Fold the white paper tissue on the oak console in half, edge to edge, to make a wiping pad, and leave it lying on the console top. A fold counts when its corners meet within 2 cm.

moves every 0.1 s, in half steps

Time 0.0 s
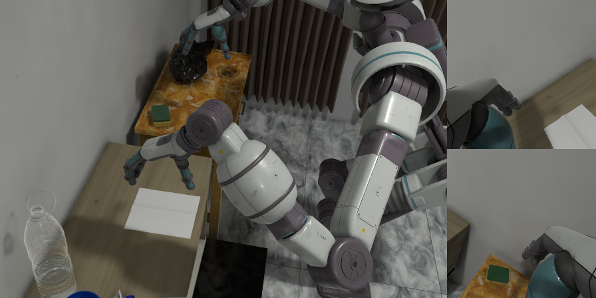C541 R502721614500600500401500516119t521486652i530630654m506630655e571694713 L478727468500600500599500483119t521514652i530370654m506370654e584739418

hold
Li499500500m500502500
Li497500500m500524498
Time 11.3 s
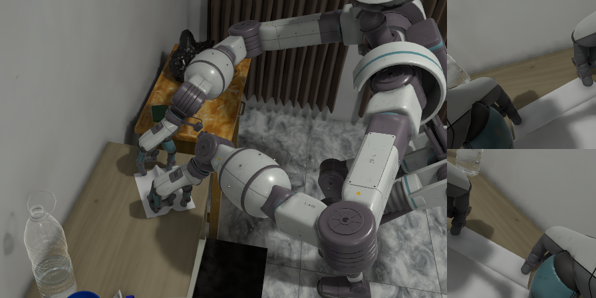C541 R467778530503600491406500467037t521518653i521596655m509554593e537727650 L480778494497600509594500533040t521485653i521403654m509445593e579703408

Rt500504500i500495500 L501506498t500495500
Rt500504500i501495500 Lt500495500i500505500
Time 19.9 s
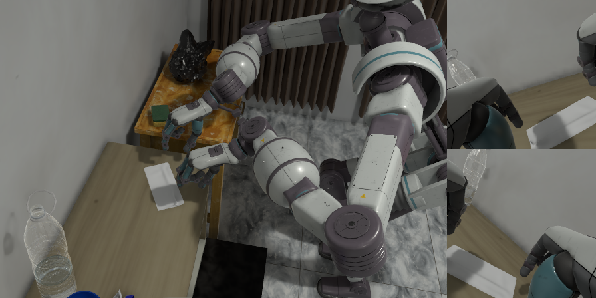C541 R482762541475595481410470469031t521522653i522591655m509554593e549735671 L496762503469595499590529532028t522476653i522409655m509445592e583703406

R482446501509500471500e457428478 L488448485511500472500
R478448504509500471500 L486450485511500472500
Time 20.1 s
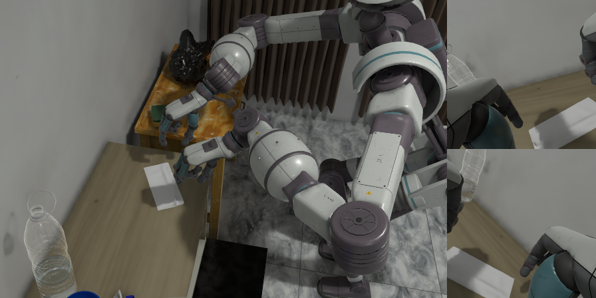C541 R480757541485598484407480468028t521524653i522591655m509554593e545727669 L495757502479598503593519532027t522475653i522409655m509445592e584699405

R478450502509500471500 L484452486509500471500
R478456502510500473500 L484458486510500473500
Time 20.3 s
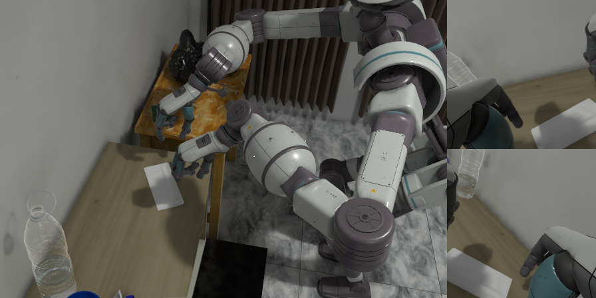C541 R479752542495599488406491467027t521525653i522591655m509554593e541721666 L494752500489599506594508533027t522475653i522409655m509445592e584697405

R485470500506500482500 L489472490508500482500
hold
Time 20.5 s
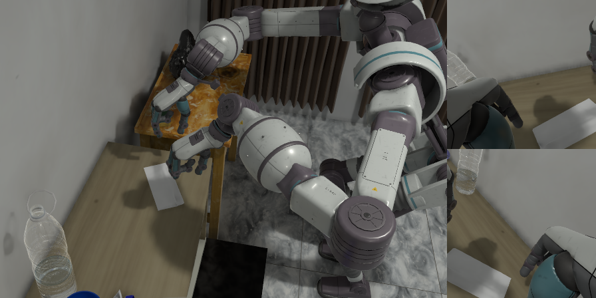C541 R477748542503599490406499467027t521525653i522591655m509554593e539717664 L493749499497600509594500533027t522475653i522409655m509445592e584696405

hold
hold
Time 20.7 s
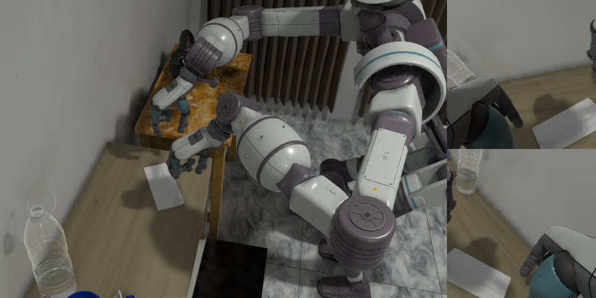C541 R477748542503599490406500467027t521525653i522591655m509554593e539717663 L493748499497600510594499533027t522475653i522409655m509445592e584696405

hold
hold
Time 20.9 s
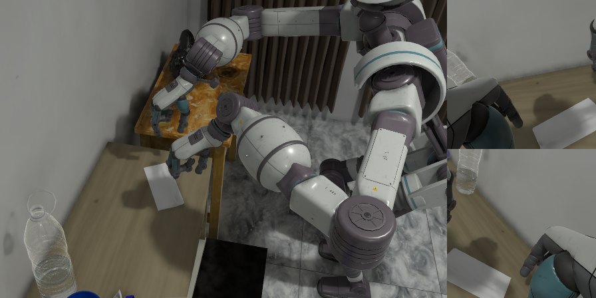C541 R477748542503599490406500467027t521525653i522591655m509554593e539717663 L493748499497600509594499533027t522475653i522409655m509445592e584696405

hold
hold
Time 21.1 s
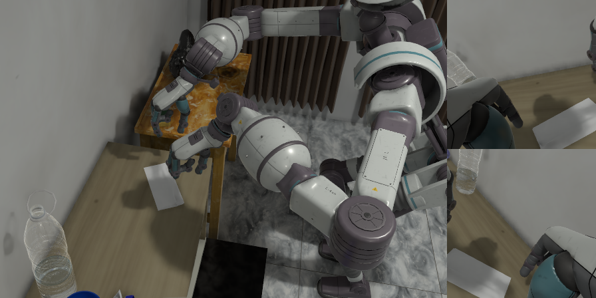C541 R477748542503599490406500467027t521525653i522591655m509554593e539717663 L493748499497600509594499533027t522475653i522409655m509445592e584696405

hold
hold
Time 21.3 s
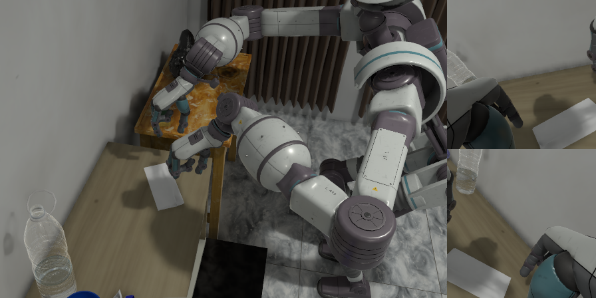C541 R477748542503599490406500467027t521525653i522591655m509554593e539717663 L493748499497600509594500533027t522475653i522409655m509445592e584696405

hold
hold
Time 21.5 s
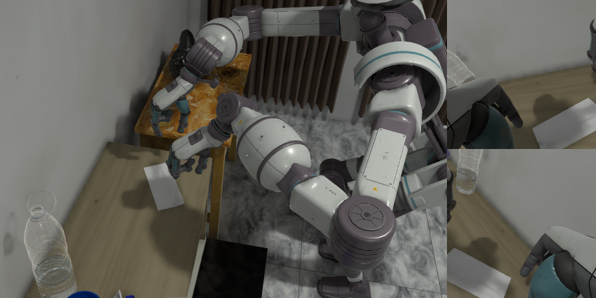C541 R477748542503599490406500467027t521525653i522591655m509554593e539717663 L493748499497600509594499533027t522475653i522409655m509445592e584696405

done
